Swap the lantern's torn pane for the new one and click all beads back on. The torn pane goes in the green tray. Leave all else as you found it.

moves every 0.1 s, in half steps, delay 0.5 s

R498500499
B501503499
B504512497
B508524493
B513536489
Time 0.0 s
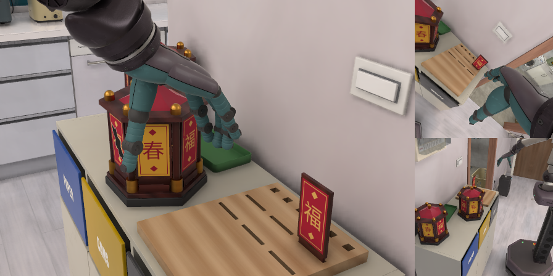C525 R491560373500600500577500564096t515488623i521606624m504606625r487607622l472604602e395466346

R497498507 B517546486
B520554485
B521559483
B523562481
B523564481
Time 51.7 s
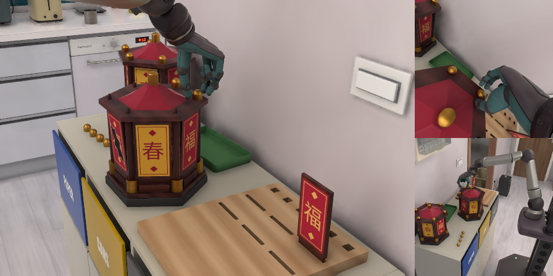C525 R495582486500600500576501565032t515523625i524570625m506571625r490540566l479539560e418510402

Rt500504500i500495500m500495500
Rt499500500i500495500m500495500
Rt500499500i500495500m500495500
Ri500499500m500495500
Rt500507498i500497499m500499499
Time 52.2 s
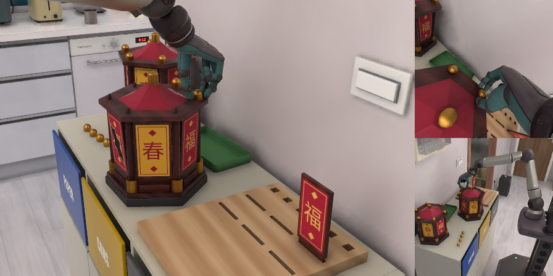C525 R495583486500600500576501565020t515529625i523564625m506564625r490540566l479539560e418510402

Rt501517495i499494497m500496497r500501498l500500498
Rt502520494i498492497m500494496r500500497
Rt502518495i498492497m500493497r500500497l501500497
Rt502516495i498491497r500500497
R505498498m499493497r500500497l501500498
R510496496r500500497l500500498
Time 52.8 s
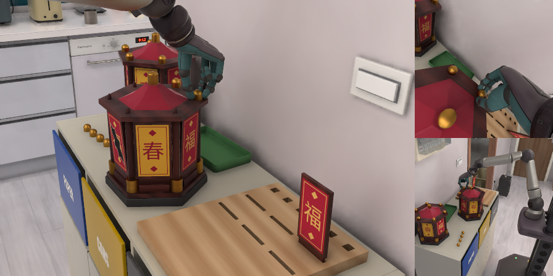C525 R495583486500600500576501565014t515531624i524560625m506559625r490540565l479539559e418510402

R513496495
R513496495r500500497l500500498
R512494496t502519494i499490497m500493497l500501498
R510490498t502522492m500493496r500501498l500501498
R501488498t502525491i498489496m500492496l500501498
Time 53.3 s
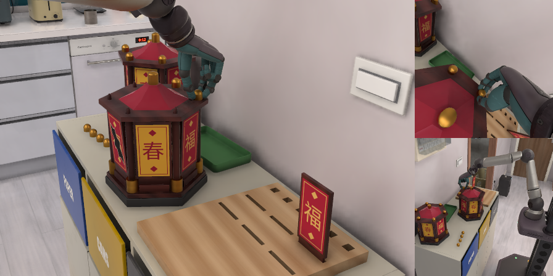C525 R496583486500600500576501565012t515532624i524560625m506559625r490540561l479540555e418511402

R489486495r499501499
Rr499501499l500501499
R491492496i497488495
hold
Rt501522491m499491496r500502499
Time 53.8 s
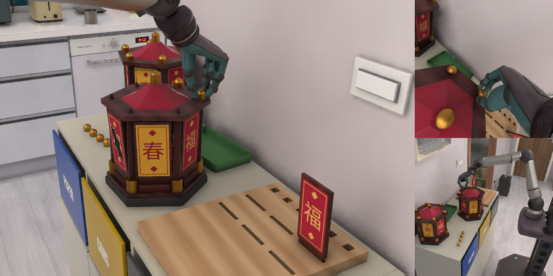C525 R497582485499600500576501565012t516531624i524559625m506557624r491541558l479541552e420512402

hold
hold
hold
hold
R496498498
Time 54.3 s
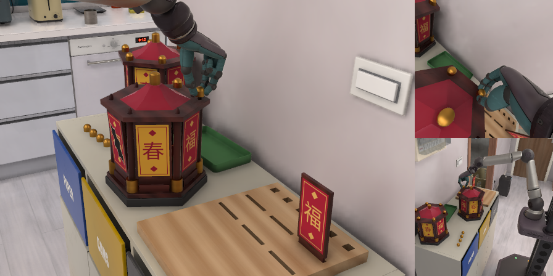C525 R496581485500600500576500565011t516533624i524560625m506559624r490542556l478542551e418511402

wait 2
R494486500t500519493
R492470503t500518494i498488496m501492497
R484450517t500517495m501493497
R475440539t500516495i498489496m500493497
R454444570e486488533
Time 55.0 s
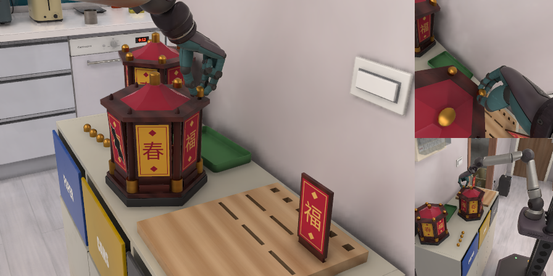C525 R496581485500600500576500565011t516533624i524560625m505559625r490543556l478542551e418510402

R435458594e487488547
R416480608i498491497m500494497e484488554
R405502610501498498500e481488557
R398526605t501516495e481490557
R395546597e483492556
